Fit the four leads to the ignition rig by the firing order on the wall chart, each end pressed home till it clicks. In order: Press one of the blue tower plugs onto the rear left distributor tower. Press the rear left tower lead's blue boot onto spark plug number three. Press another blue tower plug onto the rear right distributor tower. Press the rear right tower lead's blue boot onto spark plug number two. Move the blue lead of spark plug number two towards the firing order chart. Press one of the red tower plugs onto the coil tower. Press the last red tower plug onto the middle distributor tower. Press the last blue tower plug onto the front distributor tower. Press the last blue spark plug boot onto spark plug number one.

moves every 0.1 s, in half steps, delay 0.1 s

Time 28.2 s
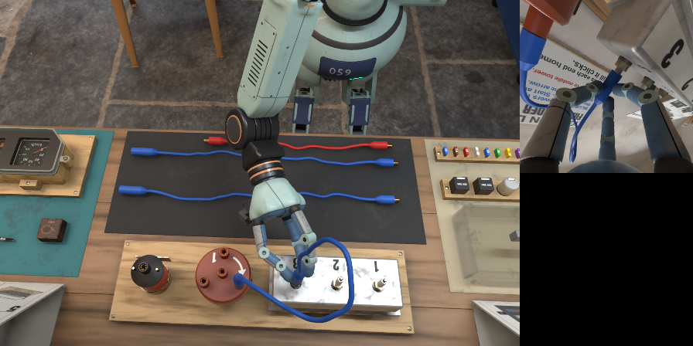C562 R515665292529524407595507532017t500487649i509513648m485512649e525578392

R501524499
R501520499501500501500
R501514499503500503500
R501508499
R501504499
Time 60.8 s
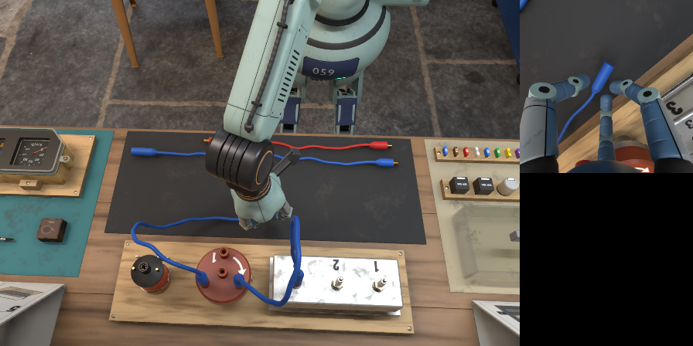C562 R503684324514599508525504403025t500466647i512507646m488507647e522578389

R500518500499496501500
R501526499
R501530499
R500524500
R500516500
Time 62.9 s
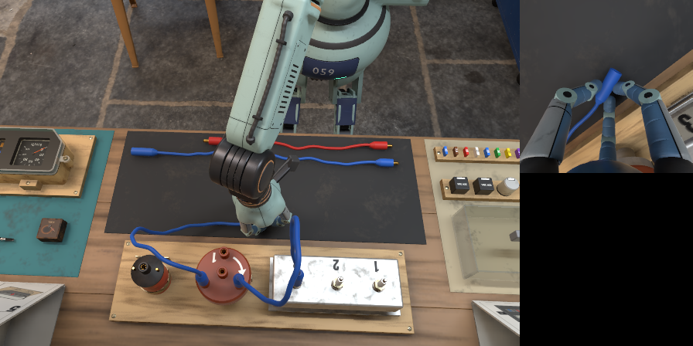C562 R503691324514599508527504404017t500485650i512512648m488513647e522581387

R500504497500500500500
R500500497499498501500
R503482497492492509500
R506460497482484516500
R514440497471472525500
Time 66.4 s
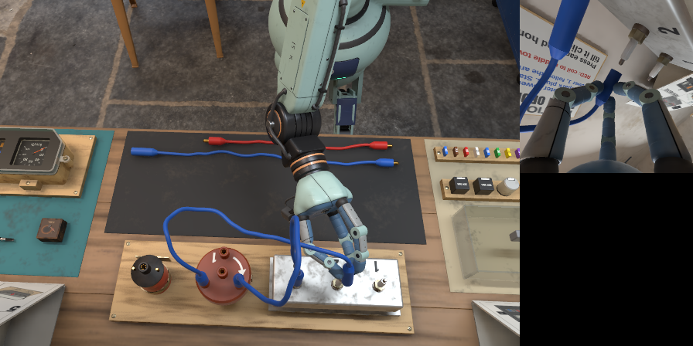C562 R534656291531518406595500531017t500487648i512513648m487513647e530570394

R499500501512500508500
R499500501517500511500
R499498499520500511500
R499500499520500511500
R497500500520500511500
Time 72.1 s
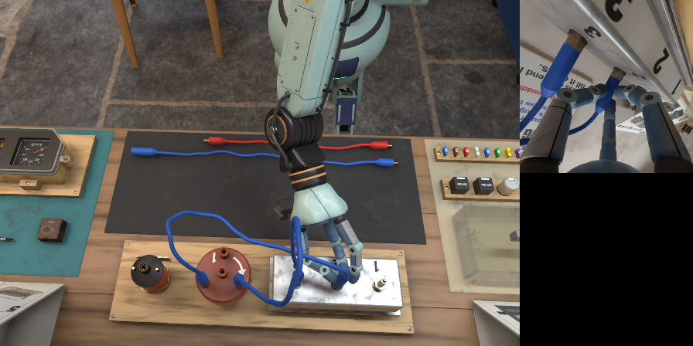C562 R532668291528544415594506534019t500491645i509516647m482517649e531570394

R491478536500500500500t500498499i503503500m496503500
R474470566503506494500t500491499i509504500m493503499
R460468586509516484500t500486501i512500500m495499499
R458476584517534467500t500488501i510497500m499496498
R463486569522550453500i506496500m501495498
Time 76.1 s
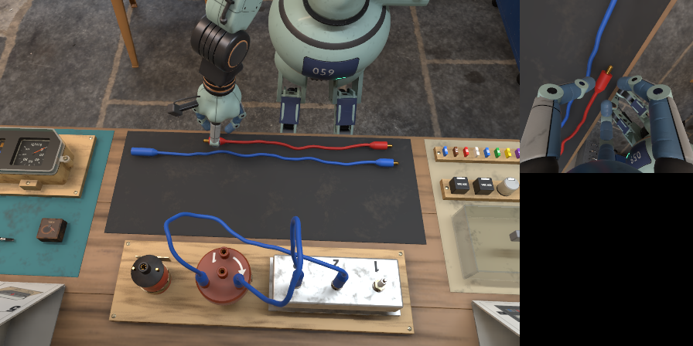C562 R476686372488599496506505600036t500474647i522513647m478513647e522556416

Ri492495500m508495500
Ri493496499m507496499
hold
hold
hold
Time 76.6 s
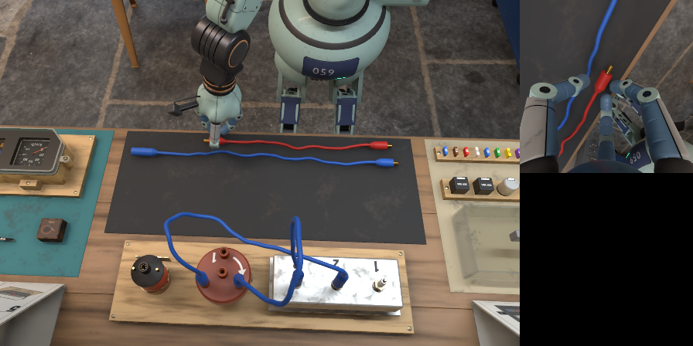C562 R476686372488599496506505600024t500466647i511507647m489507647e522556416

hold
hold
R500478492497500500500t500504500i516509500m484509500
R499454477494502500500
R503430456490504499500
R506416438489504498500
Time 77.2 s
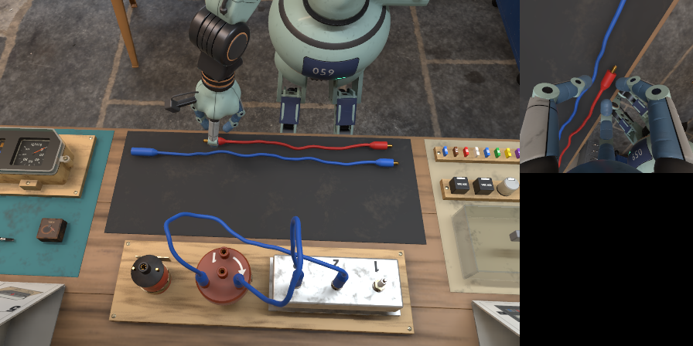C562 R476679369488599493507508599039t500469647i523513646m478513647e524554418

R509414426484504496500
R511420418481504496500
R511430412480506498500
R514440406479506496500
R515448399479506496500
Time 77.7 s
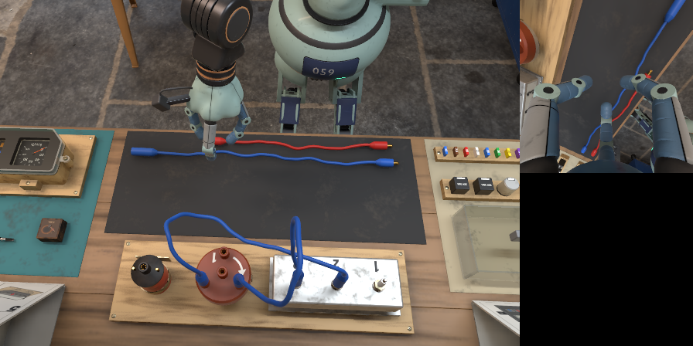C562 R480658346489597478512523597044t500470647i526515647m474515647e529551422

R515458396479506496500
R513474392476506497500
R512490393476506497500
R507510416483504498500
R502526448
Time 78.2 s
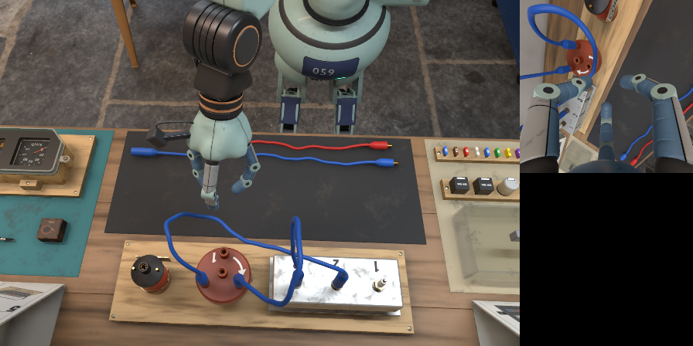C562 R484650318491591461518540590044t500470647i526515647m474515647e528555414

R499536469
R495538479
R494540483
R495538485
R498524490
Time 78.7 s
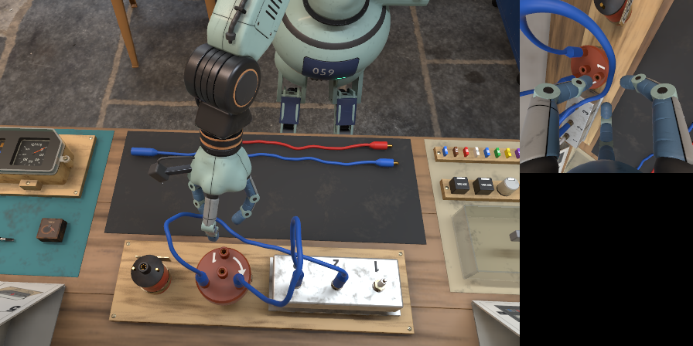C562 R484660310491591459518542589044t500470647i526515647m474515647e525562406

hold
hold
hold
Rt500506500i496498500m504498500
hold
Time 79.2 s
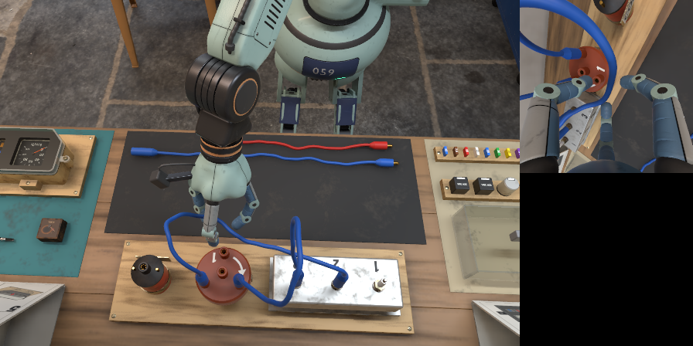C562 R483661309491591459518542589042t500471647i525515647m475515647e524563404

R500498500t500506500i496498500m504498500
R499496501499500499500t500506500i496498500m504497500
R500478503t500506500i496498500m504497500
R504458504497498500500t500506500i496497500m504497500
R508440500496496502500t500506500i496497500m505498500
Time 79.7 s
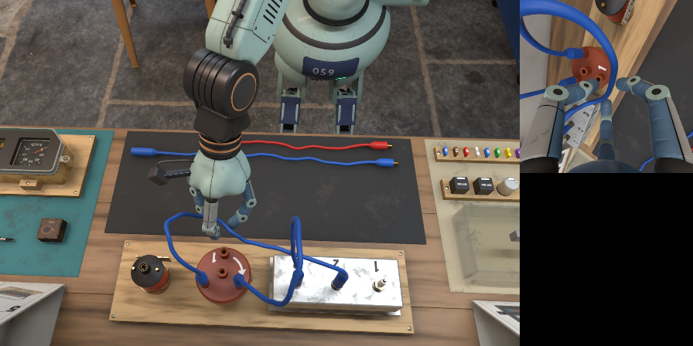C562 R484658309492590458518543588027t500481647i520512647m480511647e525562405

R512432493494496500500t500506500i496497500m505498500
R516430482494494500500t500506500i495498500m505498500
R518432475494494500500t500505500i495497500m505497500
R519436465493494502500i495497500m505497500
R520440458493494502500i494497500m505497500
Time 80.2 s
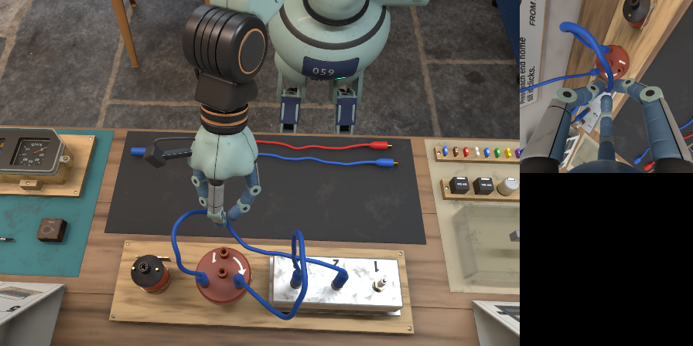C562 R487640305493588453514548587012t500490647i515508647m487508647e528558410

R520450453494494500500i494497499
R518458448494494500500t500505498i494497497m504497498
R517466450494496500500t500501499i495498498m502499499
R514472453493496502500
R509482459i494497498
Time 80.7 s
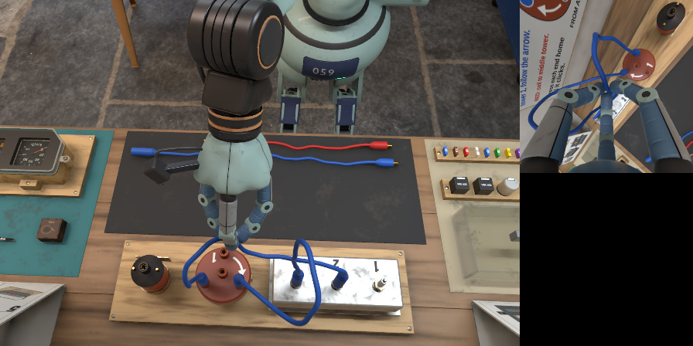C562 R493627292495585448509552585007t500490647i512507647m491506647e529560406

R506490467496496502500i493497498m501498500
R504496481497498500500
Rt500503498i492497497
hold
Rt500504498i491498497
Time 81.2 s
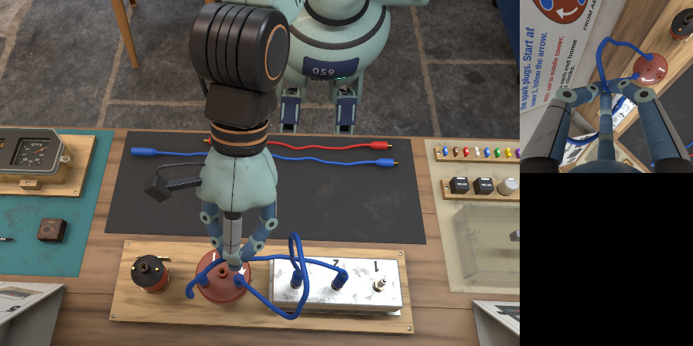C562 R494625287495584446507554584006t500488647i511505648m491504647e528564402

hold
R498502496t500505498i490498497m502500500
R492506485i490498496
R488510472i489498496
R485510467t500505497i489498495m502501499
R486512468
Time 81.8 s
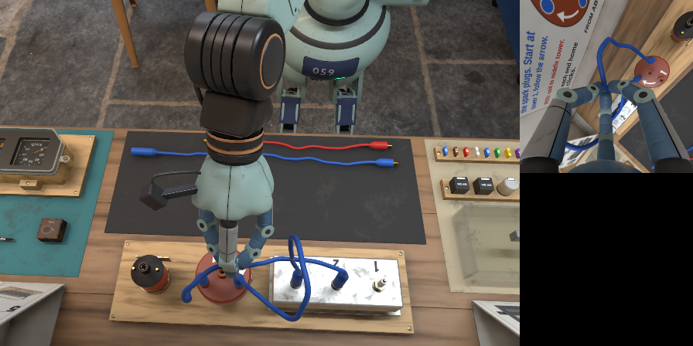C562 R493626283495584446508554584006t500489647i511505648m491504647e527567399

R491508481t500506497i488498494
Rm503501499
hold
Ri487497495m504501499
R501500499i487497494
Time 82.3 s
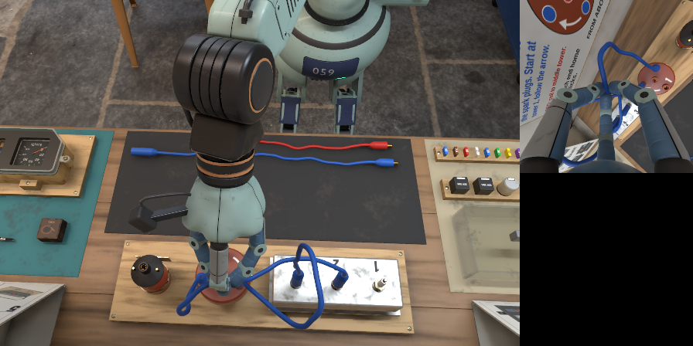C562 R491628279495584446508554584005t500490647i511506647m490505647e525571395

Ri486496494
hold
Ri486496493m505501498
Ri485496493
hold
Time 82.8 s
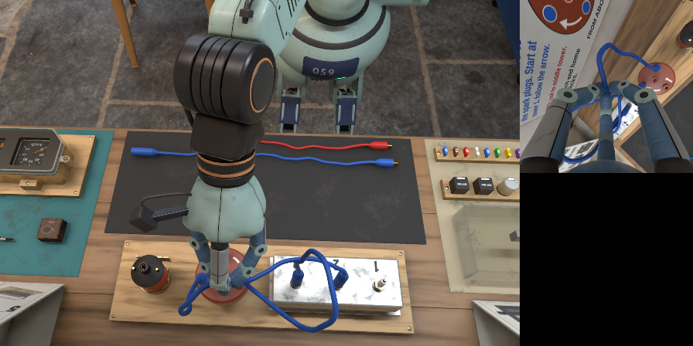C562 R491628279495584446508554584005t500490647i510506647m491505647e525571395

Rt500499498i490499494m500504499
R500502500t500485498i502506495m487511499
R501504501t500479498i507509495m482514499
R500508511t500479498i510509496m481514499
R501510523t500491501i513506502m491504501
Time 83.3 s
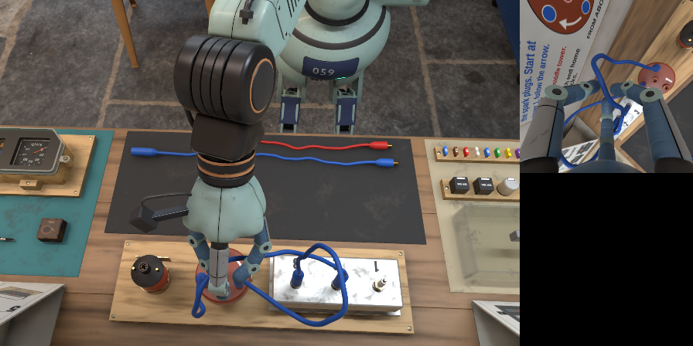C562 R491628279495584446508554584024t500477645i511510643m482513645e525571395

R500506530t500499502i510502504m498499501
R501506540i507500504m501497501
R500512571
R496514603
R494512620
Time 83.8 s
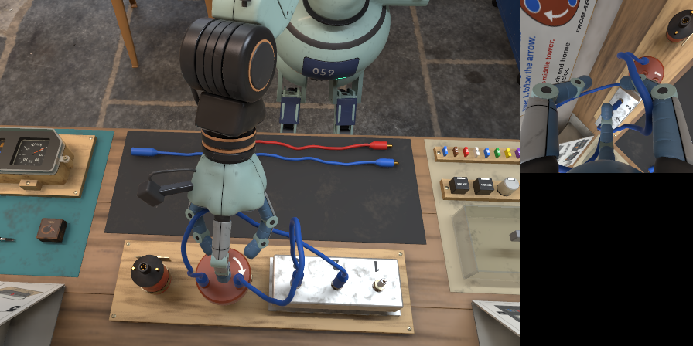C562 R491631290495584446507555583045t500469646i526515646m473516646e527562404

R493514619
R488524615508498500500
R485534612516498501500
R483542612520500502500
R481546608523500502500
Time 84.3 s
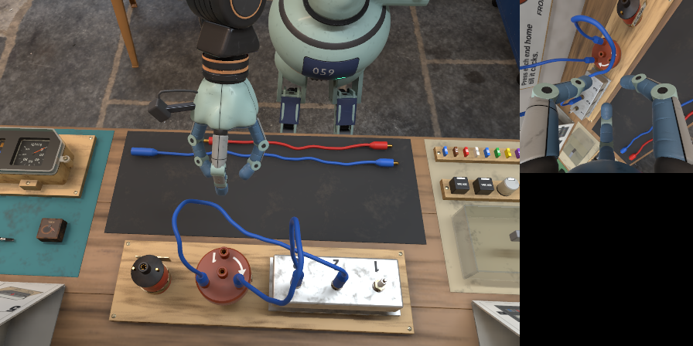C562 R487637322495586449507551586045t500469646i526515647m474516646e533549424

R480554607527500503500
R479558601528498505500
R478564597531498505500
R478572591531500505500
R477580583531500505500
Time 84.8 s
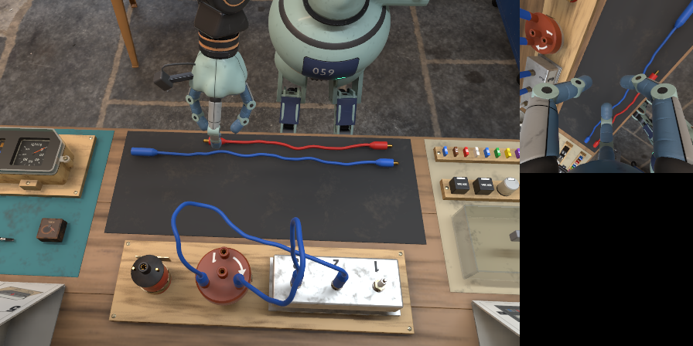C562 R481652352492595469504531595045t500469646i526515647m474516646e534547430

R477590577531500505500
R481600561527500503500
R486602544520500502500
R491588527511500502500
R495560511
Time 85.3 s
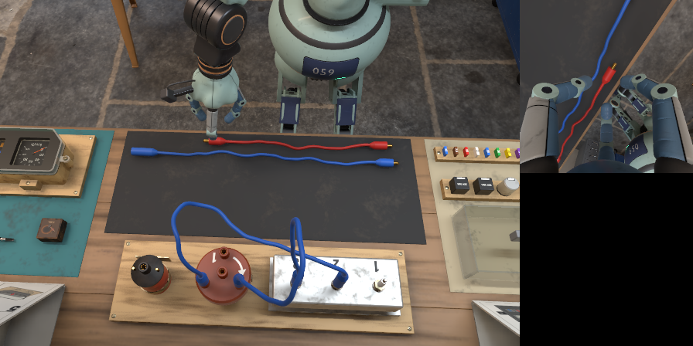C562 R476677371489599493503507600045t500469646i526515647m474516646e525553421

R499532504
hold
hold
hold
Rt500502501i493496502m507496502
hold
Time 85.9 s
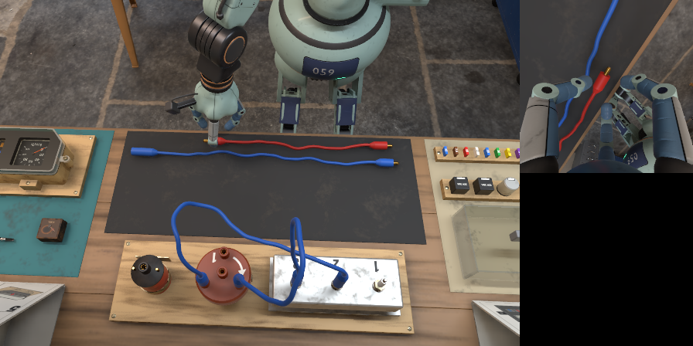C562 R475685373488599495503506600045t500469646i526515647m474516646e522556416

Rt500502500i493496502m507496502
Ri490495499m508495500
Ri490494498m510494499
Rm508495498
hold
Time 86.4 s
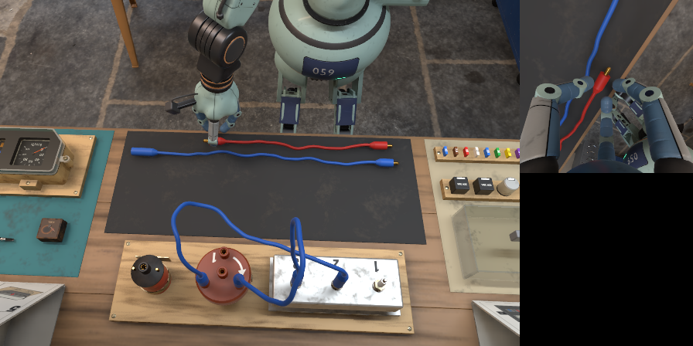C562 R475685372488599495503506600023t500472647i513507648m486508648e522556416

hold
hold
R500504500503498500500
R499510499
R499520499
R500524500
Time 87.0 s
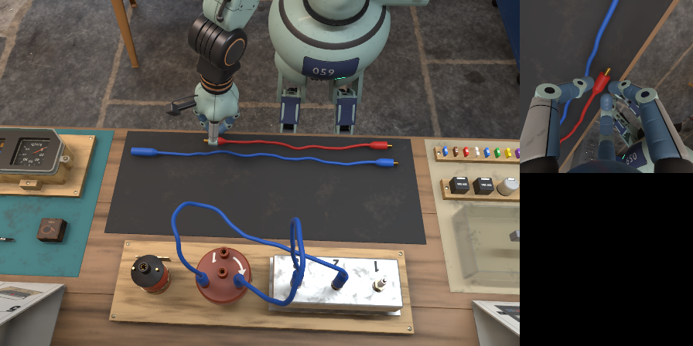C562 R475686372488599496503505600019t500472647i510506647m489506647e521556416

R500522500
R500516500
R500508500
hold
Rm501499500
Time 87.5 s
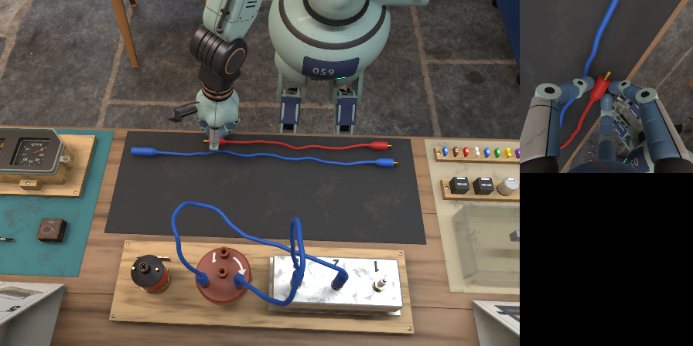C562 R475691372488599495503505600019t500472646i510506647m490506646e519558413

hold
Rm501498501
hold
hold
Rt500512501m499500501
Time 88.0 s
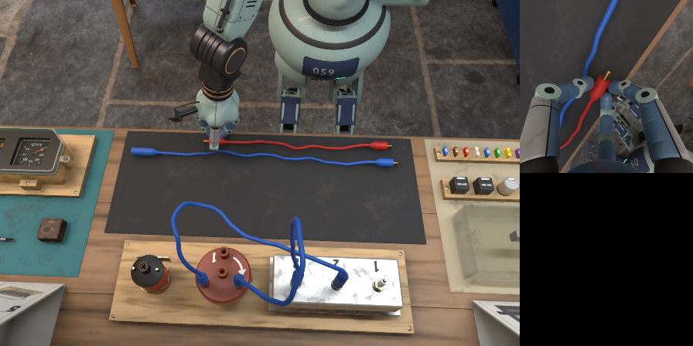C562 R475691373488599495503505600018t500472647i510506647m491505647e519558413

Rt500508503m498501500
Rt500508503m496501500
Rt500509501m496501499
Rt500510501i500498499m496500499
Rt500515498i500496499m498498499
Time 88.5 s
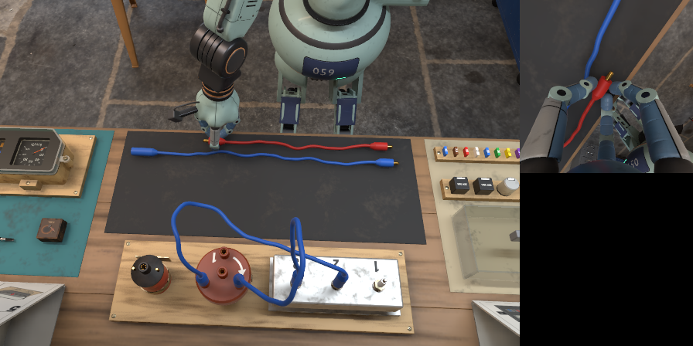C562 R475690372488599495502505600016t500477651i510507647m489507647e519558413

Rt500522493i499494498m500496500
Rt500528487i499493498m503494500
Rt500528486i498491497m505492500
hold
Rt500514492i499493498m504493497
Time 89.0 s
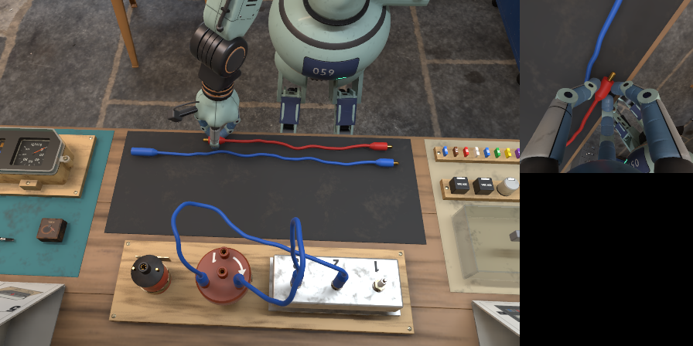C562 R475690372488599494502506600016t500483651i511510647m488510648e519558413

Rt500517491i498489498m506490495
R497504503t500522489i497486497m506487494
R490484502494498497500t500527485i496483495m508485492
R480462498487496493500i495482494m509482491
R467440486477492489500t500527484i493481492m509481491
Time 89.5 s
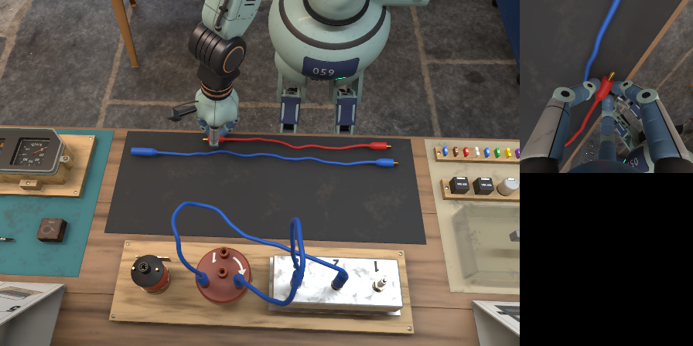C562 R474689372489599493502507600015t500482650i511509648m488509647e519558415

R457426470468488484500
R447424451457484479500
R443430433448482476500
R441438420444482475500
R442446410443482474500
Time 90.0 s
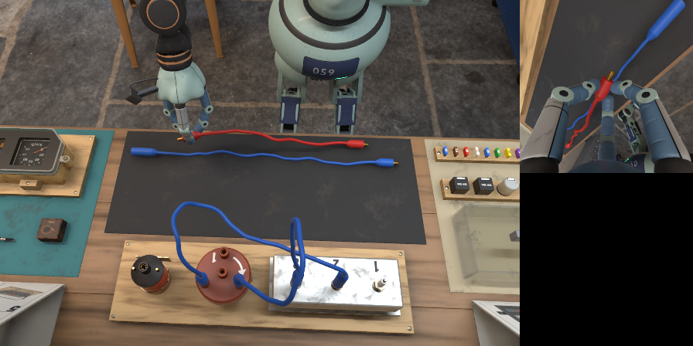C562 R463671361507592462495539592015t500482649i511508648m489509647e514556422

R447458407448494468500
R456470407456508456500
R466480413471520440500
R475486422485528428500
R481492427494532421500
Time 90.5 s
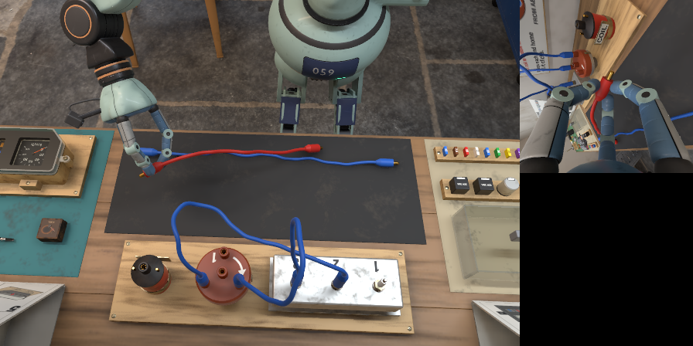C562 R451658333537558427523570567015t500482649i511508648m489509647e490576414

R485496428502532419500
R490500425507528416500
R496504422510522416500
R503508412510516416500
R510512405507510425500
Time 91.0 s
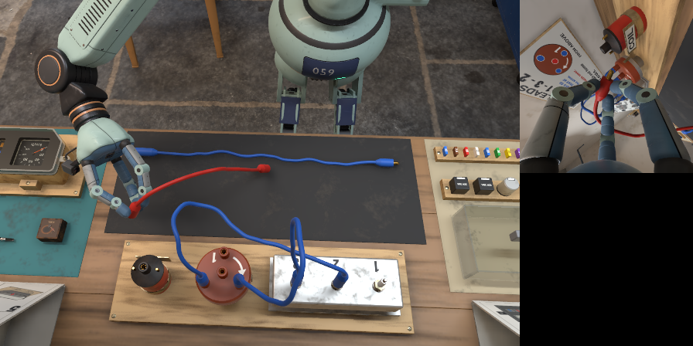C562 R448656315549532419575532558015t500482649i512507648m489509647e482593407

R516514419504504452500
R518512443499502477500
R513508468
hold
hold
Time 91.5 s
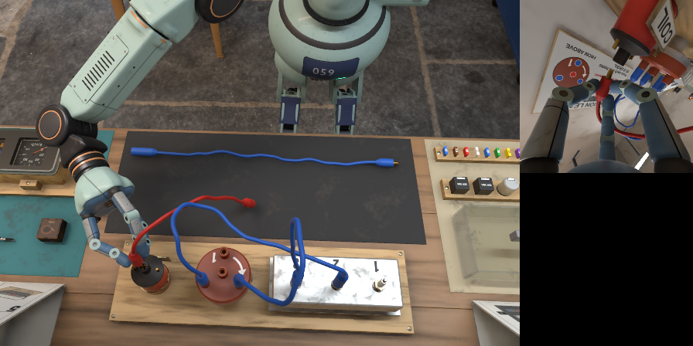C562 R452658297555515418583500556015t500482649i512507648m489509647e479612398

hold
hold
hold
hold
hold
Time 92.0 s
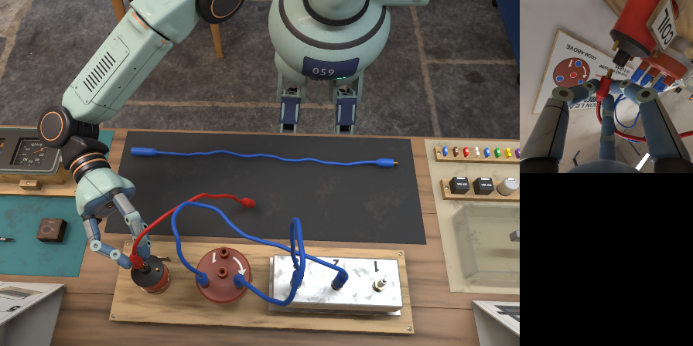C562 R452658297555515418583500555015t500482649i512507648m489510647e479612398

hold
hold
hold
hold
hold
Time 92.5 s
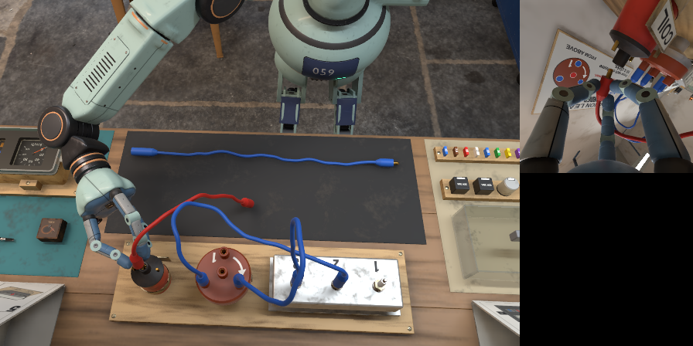C562 R452658297555515418583500555015t500482649i512507648m489510647e479612398

R500500500504500496500
R500500500510500493500
R501500499512500493500
R500500497515500492500
R499500499515500492500
